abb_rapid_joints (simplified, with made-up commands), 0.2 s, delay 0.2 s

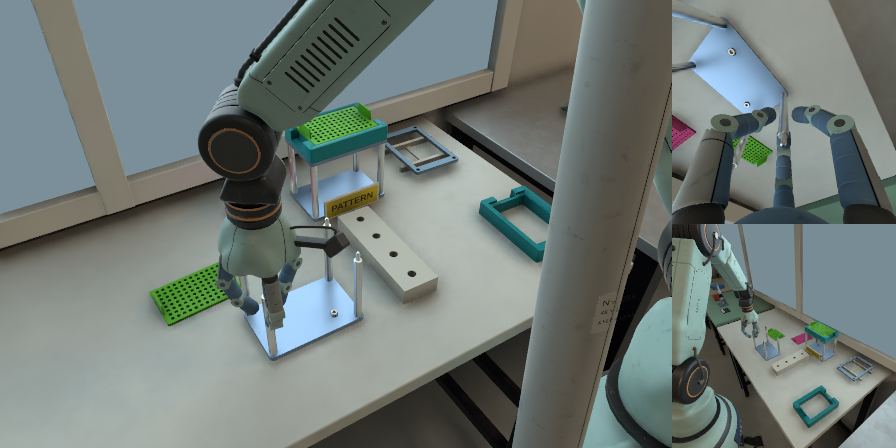R joints -62 23 111 -11 42 -57, 207 404 99, 1 0 -100, -60 80 0, 22, tips 0 -19 146, 17 9 146, -17 9 146. Torso joints 272. Base. Camera -291 432 634, 75 -18 -64, -25 -97 -2
MoveAbsJ [-61.6,23.4,110.7,-10.9,42.3,-57.3], v10, fine, tool0;
g_MoveTo 22.3;
Set_thumb [0.0,-19.0,146.1];
Set_index [16.8,9.4,146.5];
Set_middle [-16.8,9.3,146.1];
Set_torso [272.1];
Set_base [0.0,0.0,0.0];

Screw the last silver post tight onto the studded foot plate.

MoveAbsJ [-61.7,23.4,110.7,-11.1,42.4,-110.6], v10, fine, tool0;
g_MoveTo 22.5;
Set_thumb [0.0,-19.1,146.1];
Set_index [17.0,9.4,146.5];
Set_middle [-16.6,9.6,146.2];
